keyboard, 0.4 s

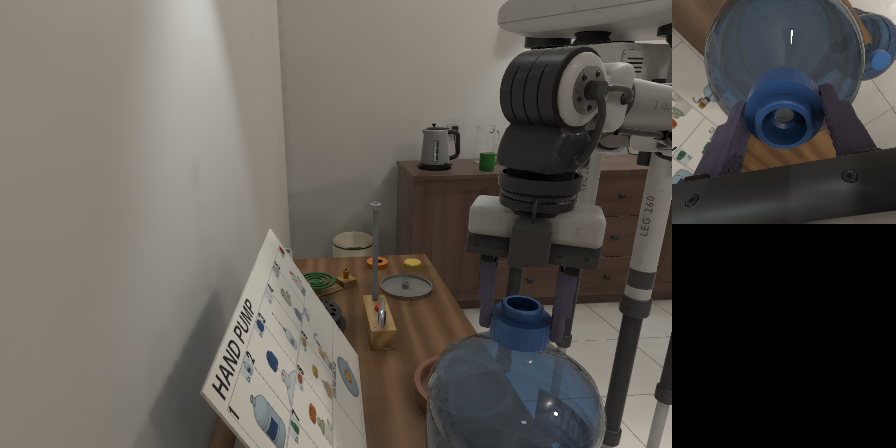R 182 233 392, -1 100 0, 90 1 -43, 55. Base. Camera 504, -1 31 95, 100 2 0

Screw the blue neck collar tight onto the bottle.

> d1 r1 e12 z10
